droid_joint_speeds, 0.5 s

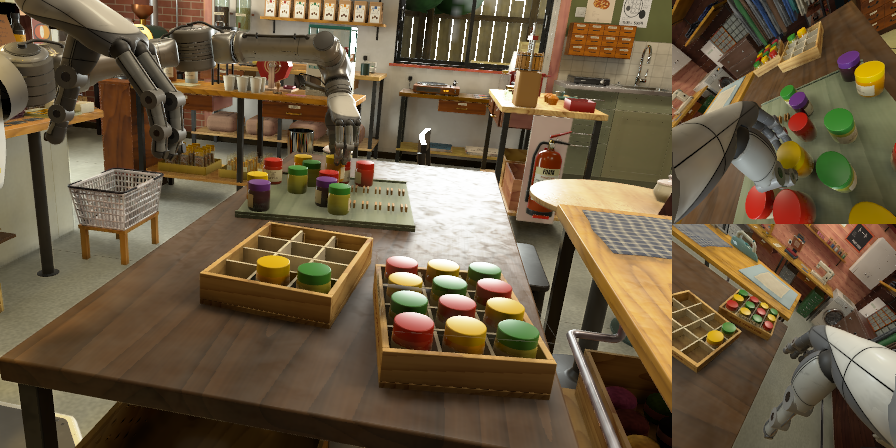R joints 75 73 -35 97 -104 94 -142, 617 -291 253, 0 0 -100, 100 0 0, 104, tips 9 -10 133, 25 112 135, 6 113 135, -11 113 131. L joints 79 78 -73 65 130 -72 -59, 689 507 87, 0 0 -100, -51 86 0, 37, tips 14 -22 134, 26 -76 135, 7 -74 135, -11 -44 65. Torso joints 579. Base. Camera 938 -800 365, -17 93 -32, 98 20 6

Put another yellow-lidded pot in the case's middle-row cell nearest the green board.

[0.00, 0.00, 0.00, 0.00, 0.00, 0.00, 0.00, 0.00, 0.000, 0.000, 0.000, 0.000, 0.000, 0.000, 0.000, 0.000, 0.000, 0.000, 0.000, 0.000, 0.25, 0.21, -0.22, 0.52, -0.28, 0.42, 0.94, 0.79, 0.000, -0.010, -0.002, -0.002, 0.006, -0.001, 0.000, 0.004, -0.001, 0.000, -0.002, -0.006, 0.000, 0.000, 0.000, 0.000]
